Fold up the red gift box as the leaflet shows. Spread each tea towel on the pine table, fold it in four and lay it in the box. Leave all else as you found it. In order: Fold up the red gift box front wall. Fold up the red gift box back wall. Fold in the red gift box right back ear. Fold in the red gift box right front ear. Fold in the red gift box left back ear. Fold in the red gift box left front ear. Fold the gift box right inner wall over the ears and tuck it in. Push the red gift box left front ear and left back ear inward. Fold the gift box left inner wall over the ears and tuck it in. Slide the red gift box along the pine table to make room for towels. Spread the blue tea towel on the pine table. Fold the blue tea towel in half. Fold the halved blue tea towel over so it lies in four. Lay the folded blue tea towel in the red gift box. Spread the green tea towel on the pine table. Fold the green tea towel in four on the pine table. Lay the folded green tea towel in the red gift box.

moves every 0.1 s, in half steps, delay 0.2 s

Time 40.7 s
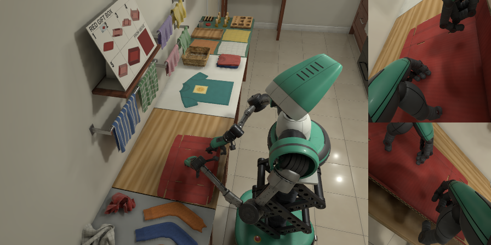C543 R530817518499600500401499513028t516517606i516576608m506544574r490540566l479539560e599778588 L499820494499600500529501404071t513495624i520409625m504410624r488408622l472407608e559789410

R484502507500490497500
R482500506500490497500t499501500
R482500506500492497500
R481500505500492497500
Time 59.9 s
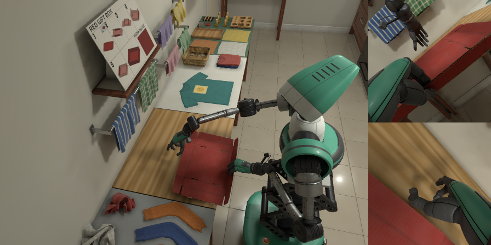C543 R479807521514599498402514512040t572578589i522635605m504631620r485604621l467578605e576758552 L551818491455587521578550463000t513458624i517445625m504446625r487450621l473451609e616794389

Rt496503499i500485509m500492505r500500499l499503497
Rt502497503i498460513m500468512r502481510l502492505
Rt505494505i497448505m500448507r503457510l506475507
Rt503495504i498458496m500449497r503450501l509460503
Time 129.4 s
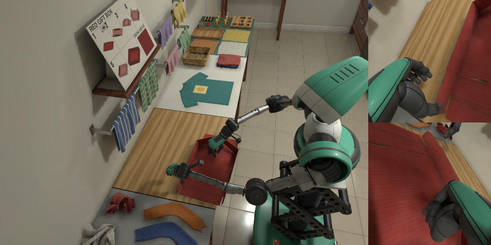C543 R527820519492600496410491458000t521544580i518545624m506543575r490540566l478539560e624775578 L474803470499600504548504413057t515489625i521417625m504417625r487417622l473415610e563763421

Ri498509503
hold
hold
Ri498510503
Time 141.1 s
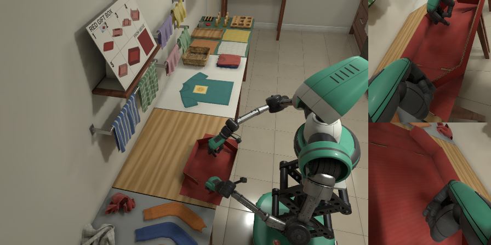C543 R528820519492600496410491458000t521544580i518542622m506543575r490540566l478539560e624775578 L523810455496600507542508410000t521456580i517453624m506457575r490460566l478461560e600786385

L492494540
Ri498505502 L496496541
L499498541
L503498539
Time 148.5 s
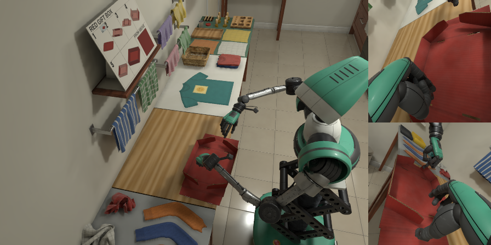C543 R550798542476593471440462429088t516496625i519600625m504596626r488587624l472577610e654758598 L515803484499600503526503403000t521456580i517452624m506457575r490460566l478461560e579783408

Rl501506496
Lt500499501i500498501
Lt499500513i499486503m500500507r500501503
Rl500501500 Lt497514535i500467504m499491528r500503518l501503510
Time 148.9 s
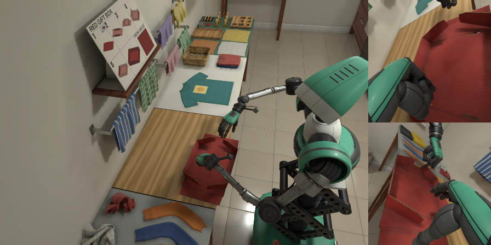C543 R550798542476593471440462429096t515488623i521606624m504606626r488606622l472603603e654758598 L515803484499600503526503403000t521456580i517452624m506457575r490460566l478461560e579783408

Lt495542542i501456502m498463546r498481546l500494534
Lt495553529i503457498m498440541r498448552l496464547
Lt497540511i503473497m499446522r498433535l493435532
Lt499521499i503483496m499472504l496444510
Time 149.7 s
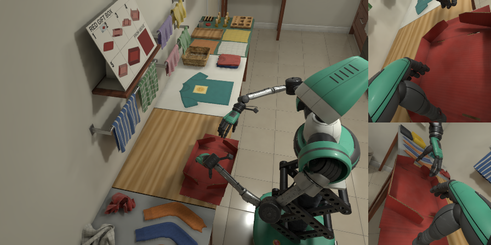C543 R550798542476593471440462429096t515487623i521606624m504606626r488607622l472604602e654758598 L515803484499600503526503403096t515511623i521395624m504396625r488397622l473400605e579783408

hold
hold
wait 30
R506502508499498502500t500509502i500492502m500497500r500496500l500497502 L499504502t500496501i500503501m500504500r500504500l500503502
R513506516497496503500t500514502i500486502m500491500r500491500l500493504 L500508503t500491501i500509501m500510500r500510500l501507504
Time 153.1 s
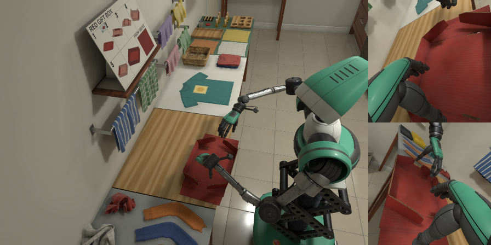C543 R550798542476593471440462429096t515487623i521606624m504606626r488607622l472604602e654758598 L515803484499600503526503403096t515512623i521394624m504393625r488394621l472396602e579783408

R519512524495496503500t500515501i500485501m500489500r500488500l500492504e519488505 L502512504500502500500t500488501i500511501m500512500r500512500l501509505
R522514526493494505500t500511500i500489500m500489500r500489500l501491504 L502514504t500487500i500512500m500512500r500512500l501509504
R524518528493492505500t500509500i500491500m500489500r500488500l501491504 L500518506498502499500t500488500i500511500m500512500r500512500l500510504
R522522526493492505500t500511500i500490500m500489500r500488500l500492503 L500520506t500495500i500502500m500502500r500505500l500504502
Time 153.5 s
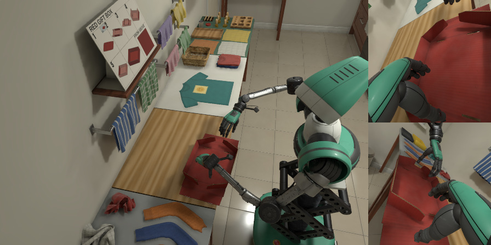C543 R553800546475591468443459429077t515502625i521591626m504596626r488596622l472597606e658756599 L515805485499600503525503403083t515502624i521405626m504404625r488404621l473404606e580784408

R520526522490492505500t500505500i500491500m500488500r500488500l500491502 L500520506499502502500t500480499i500510500m500506500r500505500l500504501
R519528518490492505500t500503500i500497500m500495500r500495500l500491500 L502520504499504502500t500497500i500504500l500502500
R517528511492492506500t500502500i500497500m500495500r500495500 L502520504t500487499i500506500
R513530506492492506500m500496500l500500498 L502520504498502499500t500507500i500499500l499498499
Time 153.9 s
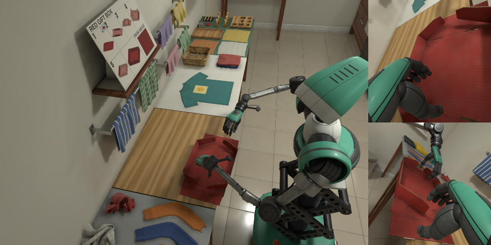C543 R557805551473588461449453428055t515511625i521580626m504583626r488582622l473584611e662758598 L515809486499600502524502403058t515487624i521415626m504412625r488413622l473414610e580784409

R510534503490492505500t500503500r500498500l499500499 L500522506498504499500t500505500l500501500
R510540501492492504500t500503499i500498499m500498499 L500520506l499496499
R507542501493492505500t501511499i500494499m500497499l500499500 L502520504500504500500
R504540501493494505500t500501500i500501500m499500500 L500520503497504500500
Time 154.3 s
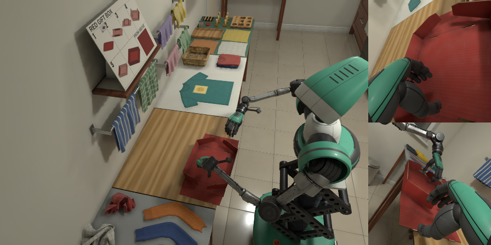C543 R560811552472584454455446429049t515514625i521578626m504578626r488579622l472581609e662764596 L515814487500600501521501402059t515489624i521416626m504415625r488415622l474419611e580785410

R501534498m500501500 L500518503497504500500l500501500
R500530497 L500516503l500501500
R498524496 L502512501500502500500
R500516494 L502508501500502500500l499494498
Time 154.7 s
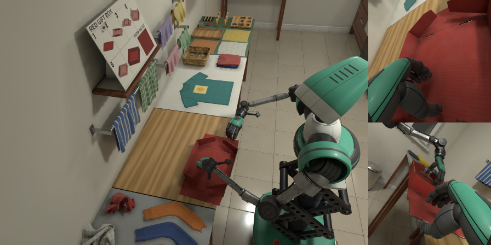C543 R561819552471582450459442430046t515517625i521578626m504578625r488579622l473581609e661770593 L515818488500600500519500402060t515490624i521416626m504415625r488415622l473417611e580785411

R500508497
Ll499494498
R500500500 L500500500
hold
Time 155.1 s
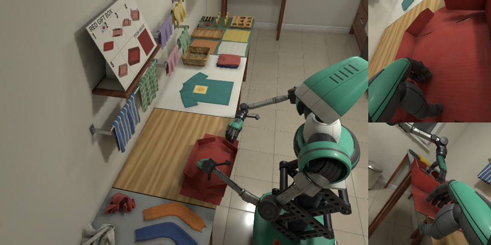C543 R560823551471582450458443429048t515516625i521578626m504578625r488579622l473581609e660771592 L515819488500600500518500402060t515490624i521416626m504415625r488415622l474417611e580785412

hold
L500506500
L500510500
L501516498
L501520498
L501524498
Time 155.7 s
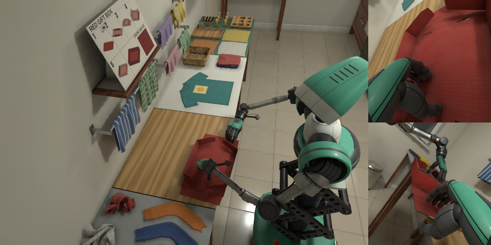C543 R560822551471582450458443429048t515516625i521578626m504578625r488579622l473581609e660771592 L515820488499600501518501402060t515491624i521416625m504416625r488415622l474417611e581786412

L501528498
hold
L500530497
Li501498500
Lt500499501
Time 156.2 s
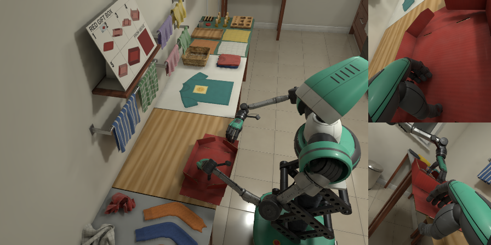C543 R561822551471582450459443429048t515516625i521578626m504578625r488579622l473581609e660771592 L515820488499600501518501402060t515492624i521417625m504416625r488415622l474417611e580785412

Li500497500m500498501
L503530497t499499501
hold
R494500495
R492500491 Lt499499500i500496500
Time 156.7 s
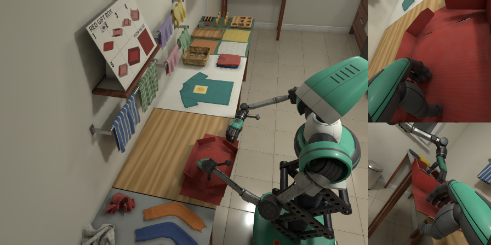C543 R561822551471582450459443429048t515516625i521578626m504578625r488579622l473581609e660771592 L515820488499600500518500402060t515491625i521417625m504416625r488415622l474417611e580785412

R490500484
R488500480 Lt499498500m500497501
R487500476
R485500474
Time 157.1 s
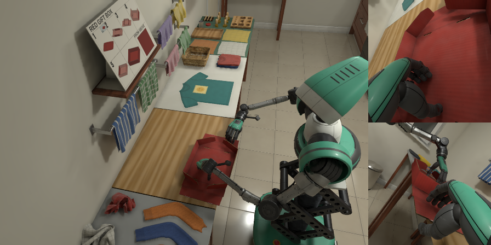C543 R560822548471582450459443429048t515516625i521578626m504578625r488579622l473581609e659772591 L515820488499600500518500402060t515491624i521417625m504416625r488415622l474417611e580785412

R490494481e493496502 Li500495501
R493490489
R494480495
R495474496t501504500
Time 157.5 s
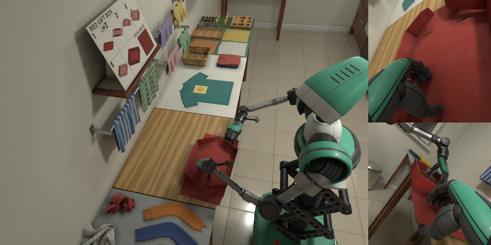C543 R558821544471582451459443429051t514512624i521578626m504578625r488579622l473581609e658772591 L515820488499600501518501402060t515491624i521417626m504416625r488415622l474417611e581785412

R494470498500498500500t501505500
R494472498t502506500 Lm499497501
R493472496500498500500 Li500494500
R491474495498498499500t501506500
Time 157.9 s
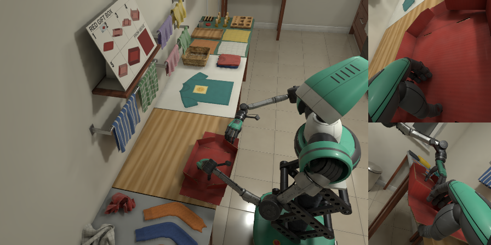C543 R558815544471582451459443429050t515513625i521578626m504578625r488579622l473581609e659769593 L515820488499600501518501402060t515491624i521416626m504415625r488415622l474417611e581785412

R490474494501496498500
R487476494
R483478496503498497500t500504499
R477478496503496497500 Li501494500
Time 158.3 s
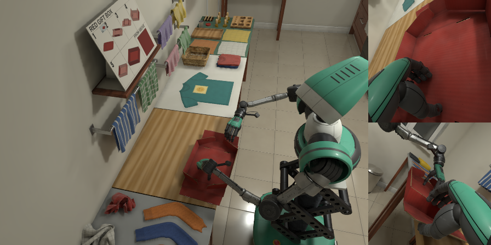C543 R557809542473582450461443428048t516516625i521578626m504578625r488579622l473581609e657768594 L515820488499600501518501402060t515491624i521416626m504415625r488415622l474417611e581785412

R475478495504496498500t499503499 Li501493499
R475482495504496498500 Lm500498501
R475484495505496497500t498504500
R474484494505496497500 Li500503500
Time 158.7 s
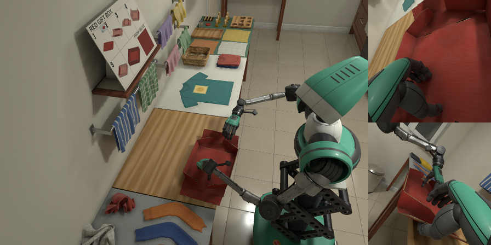C543 R553805541475584452462446425049t516515624i521578626m504578625r488579622l473581609e653768594 L515820488499600500518501402063t515491624i521411625m504416625r488415622l474417611e581785412

R472486492507496495500t498504500e470492501 Li500505500
R471488491508496496500 Lt500495500i500503500m500499500
R472488492508496496500t498505500 Lt501490500i500504501m500501500
R472490492508496496500t498505499 Lt501488499i499505500m500502500
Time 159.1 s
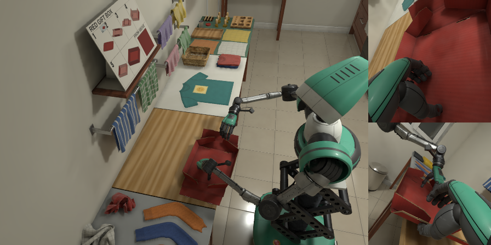C543 R549802540479587455463450421049t516515624i521578626m504578625r488579622l473581609e647767594 L515820489498600500518500402062t515492624i521413625m504416625r488415622l474416611e581785412

R474490491507496495500 Lt501490500i499504501
R475492492507498495500t498505499 Lt500492500i500503500m500501500
R475494492508498496500 Lt500493500
R475494492508496496500t498504500 Lt500495500i500502500
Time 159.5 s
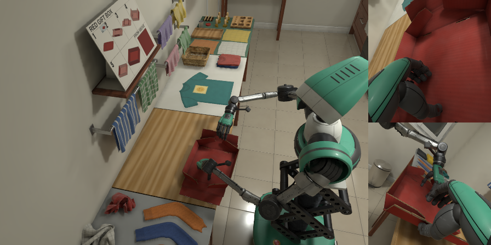C543 R544800538483590459464456418048t515516624i521578626m504578625r488579622l473581609e640766592 L515820488499600500518501402062t515491624i521413625m504417625r488415622l473416611e580785412

R476494491508496496500 Lt500496500
R476494491508496496500 Li500501500m500500501
R478496492508498496500t499503500 Lt500497501m500499501
R478496492508498496500
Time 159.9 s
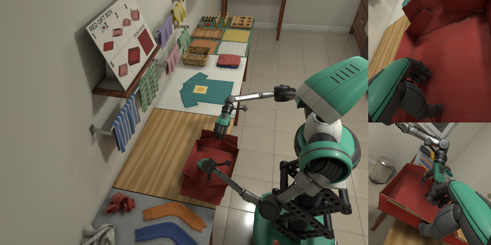C543 R540798536486592465465462414047t514516624i521578626m504578625r488579622l473581609e634766591 L515820488499600500518500402062t515492624i521413625m504417625r488415622l473416611e580785412

R478498489508498496500 L501532496
R479498488508496496500
R479498488510498495500 Lt500495500i500501501m500499501
R478498486511498496500 Lt501493500i500502501m500500501
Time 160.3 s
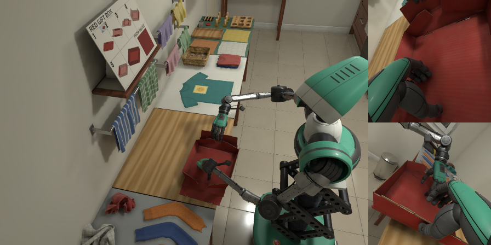C543 R537797535489595470466468412048t514515625i521578626m504578625r488579622l473581609e629765589 L515820489499600500518500402062t515492625i521414625m504417625r488415622l473416611e580785412

R479498488508498496500 Lt501492500i500503501
R479498488508498496500t500503499
R479500488508500496500 Lm500501500
R482500485508498496500 Lt500491500
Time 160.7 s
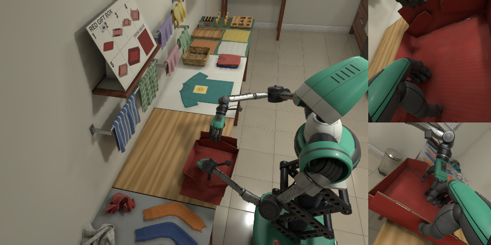C543 R534797532492597476466475409048t515516624i521578626m504578625r488579622l473581609e623763587 L515820488499600500518501402061t515491624i521413626m504417625r488415622l473416611e580785412

R483502486508498496500 Li500504500
R485502487507500498500
R488502490506502500500t499503500
R489502491504500498500
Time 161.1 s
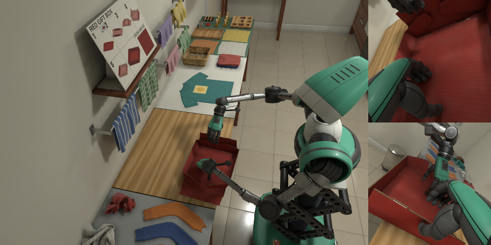C543 R531796529494598482466481408048t515516624i521578626m504578625r488579622l473581609e619762584 L515820488499600500518501402061t515491624i521413626m504417625r488415622l473416611e580785412

Ll499497499
R494502498 Lt500492500i500503500
hold
Rt499503500
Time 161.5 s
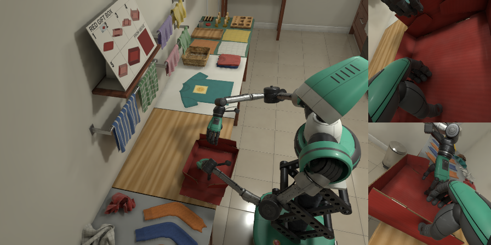C543 R531796528494599484466483407048t515516624i521578626m504578625r488579622l473581609e618762584 L515820488499600500518500402061t515491624i521413625m504417625r488415622l473416611e580785412

Lt500493500
R494502498501500498500 L501532496
R492502494504500498500 Lt500494500i500502500
R491504489505500497500
R491504489505500497500 Lm500500501
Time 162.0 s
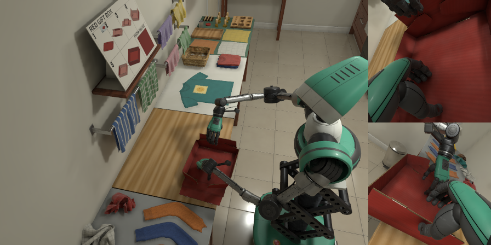C543 R531796528495599485466484407048t515516624i521578626m504578625r488579622l473581609e617761583 L515820489499600500518500402061t515492624i521413625m504417625r488415622l473416611e580785412

R492504488508500496500 Lt500495500
R490504487508500496500e485488496
R489504488508500496500 Lt500496500i500501500m500499500
R491506489508500496500
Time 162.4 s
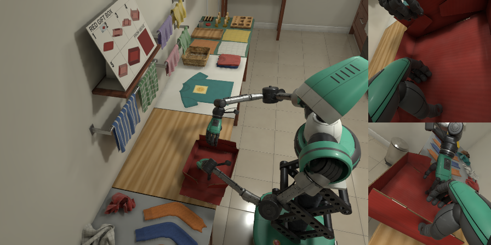C543 R530797525497599490466490407048t515515624i521578626m504578625r488579622l473581609e614760582 L515820489499600500518500402062t515492624i521414625m504417625r488415622l473416611e580785412

R492506488508500496500 Lt500497500
R492506488508500496500t499503500
R491508489508500496500 Li500500501
R491508489508500496500
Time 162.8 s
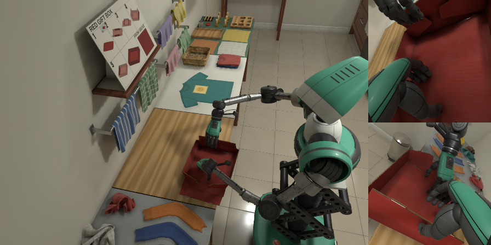C543 R529797524499600497465496406049t515515624i521578626m504578625r488579622l473581609e612758580 L515820489499600500518500402062t515492624i521413625m504417624r488415622l473416611e580785412

R492510488508498496500
R492510488508498496500 Lt500498500
R491512489508500496500t500505500 Lt500497501i500501500
R489512488508500496500
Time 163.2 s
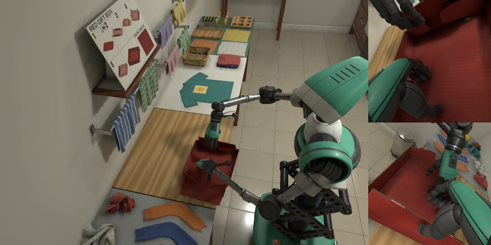C543 R528798522501600503466503406049t515514625i521578626m504578625r488579622l473581609e609757578 L515820488499600501518501402062t515492624i521413625m504416625r488415622l473416611e581785412

R490514487505500497500 Lt500496501
R490516487505500497500t500506500 Lt500495500i500502500
R492516488504500498500 Lt500493500i500503500m500501500
R492516491504500498500t500507499 Lt501492500
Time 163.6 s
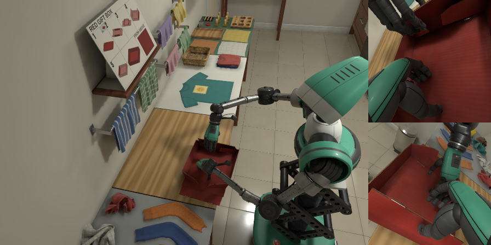C543 R528800519503600508466509406050t515514625i521578626m504578625r488579622l473581609e606757575 L515820488499600500518500402062t515492624i521413625m504416625r488415622l473416611e580785412

Lt500493500
Lt500494500i500503500
Lt500495500i500502500
Lm500500501
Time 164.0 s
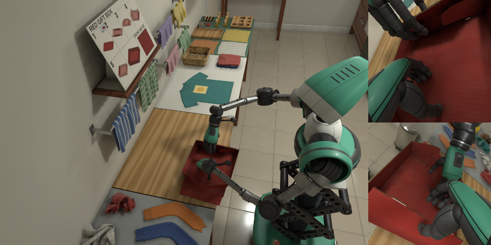C543 R527801518504599511466511407048t515515624i521578626m504578625r488579622l473581609e605757574 L515820489499600500518500402062t515492624i521413625m504417625r488415622l473416611e580785412

Lt500496501i500501501
Rt499506500
Lt500497500
R495508496497500500500 Lt500496500
R494512495494500500500 Lt501491500i500504500m500501500
R492514494490500502500 Lt501489500
